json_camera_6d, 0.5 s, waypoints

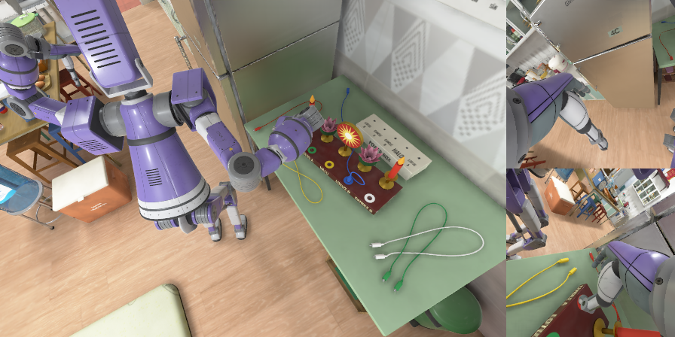R 141 -138 1005, 25 25 93, -87 -37 34, 44, tips 15 7 120, 15 88 121, 6 44 74, -10 40 66. L -619 -362 912, 17 49 85, -50 79 -36, 96, tips 15 12 123, 21 -106 124, 4 -106 125, -13 -107 122. Base. Camera 924, -17 -49 -85
{"right": {"position": [0.141, -0.138, 1.005], "rotation": [-0.429, 0.895, -0.125, -0.867, -0.369, 0.336], "gripper": 0.044, "thumb": [0.015, 0.007, 0.120], "index": [0.015, 0.088, 0.121], "middle": [0.006, 0.044, 0.074], "ring": [-0.010, 0.040, 0.066]}, "left": {"position": [-0.619, -0.362, 0.912], "rotation": [0.850, 0.364, -0.381, -0.498, 0.791, -0.356], "gripper": 0.096, "thumb": [0.015, 0.012, 0.123], "index": [0.021, -0.106, 0.124], "middle": [0.004, -0.106, 0.125], "ring": [-0.013, -0.107, 0.122]}, "base": [0.000, 0.000, 0.000]}

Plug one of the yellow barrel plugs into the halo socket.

{"right": {"position": [0.128, -0.114, 1.013], "rotation": [-0.483, 0.872, -0.075, -0.822, -0.423, 0.381], "gripper": 0.032, "thumb": [0.016, 0.016, 0.108], "index": [0.016, 0.077, 0.108], "middle": [0.006, 0.044, 0.074], "ring": [-0.010, 0.040, 0.065]}, "left": {"position": [-0.620, -0.361, 0.913], "rotation": [0.850, 0.365, -0.379, -0.498, 0.790, -0.357], "gripper": 0.096, "thumb": [0.015, 0.012, 0.123], "index": [0.021, -0.106, 0.124], "middle": [0.004, -0.106, 0.125], "ring": [-0.013, -0.107, 0.122]}, "base": [0.000, 0.000, 0.000]}
